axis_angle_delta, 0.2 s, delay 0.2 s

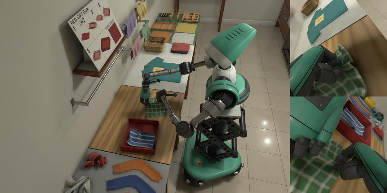R 562 37 49, 0 -1 -100, -15 99 -1, 0, tips 17 46 122, 21 59 126, 5 54 124, -12 51 122, -28 53 109. L 439 12 51, 0 0 -100, -19 98 0, 0, tips 16 -45 122, 22 -57 126, 3 -53 124, -12 -50 122, -27 -51 109. Base. Camera 195 1247 1303, 22 -70 -68, -97 -25 -6

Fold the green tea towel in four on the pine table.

right position: 0.1 0.0 1.0; thumb: 0.5 3.3 -2.1; index: -0.2 -2.6 -1.2; middle: 0.0 -0.9 -0.4; ring: 0.0 0.0 0.0; little: 0.0 0.0 0.0
left position: 0.0 0.0 1.0; thumb: 0.5 -3.4 -2.2; index: -0.3 2.5 -1.2; middle: 0.2 0.9 -0.5; ring: 0.0 0.0 0.0; little: 0.0 -0.1 0.0
base: 0.0 0.0 0.0
